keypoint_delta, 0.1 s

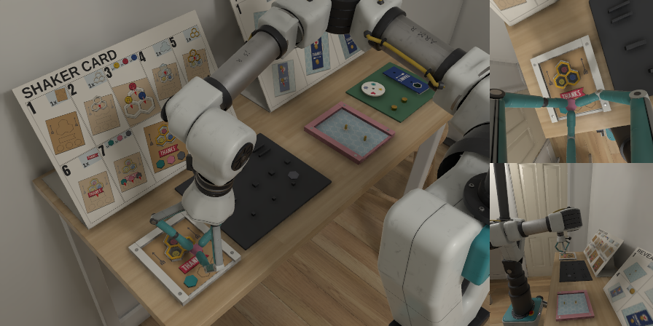R -91 778 538, -21 98 1, 97 21 -8, 15, tips 0 -13 166, 13 7 167, -13 7 167. Camera 808, 0 71 71, 100 0 0

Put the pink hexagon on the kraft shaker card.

R494510487554511502525498499t500504498i493496497m507497496
